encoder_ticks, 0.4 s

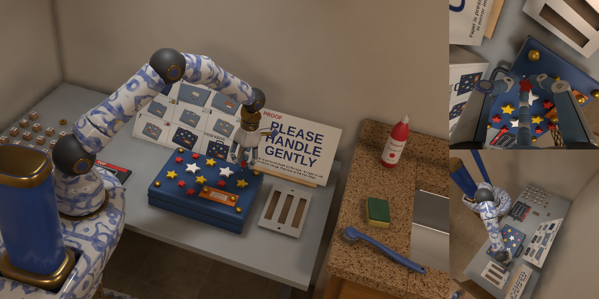R joints 40 48 -9 79 8 54 133, 447 -396 127, 0 0 -100, -100 7 0, 19, tips 0 -18 146, 15 8 147, -15 8 147. Torso joints 581. Base. Camera -831 -570 1215, 76 15 -63, 26 -96 9
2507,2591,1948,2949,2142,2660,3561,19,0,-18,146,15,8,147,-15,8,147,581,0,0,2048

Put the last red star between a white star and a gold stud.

2504,2606,1950,2954,2147,2641,3561,4,0,-15,145,10,6,145,-9,6,145,581,0,0,2048
